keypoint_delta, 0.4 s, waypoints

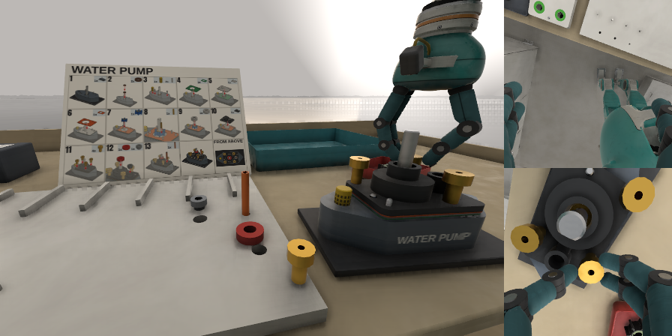R 237 77 303, 1 100 -1, -60 1 80, 22, tips 0 -19 145, 12 19 146, -12 20 147. L -355 -208 -18, 0 100 0, 88 0 48, 126, tips 0 75 145, 12 -74 147, -12 -74 147. Base. Head -29 18. Camera 189, 0 31 95, 100 0 0

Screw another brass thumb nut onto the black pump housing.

R500500502512500526489500471t500500500i500499500m500500500 L500500500 B500500500 E501499
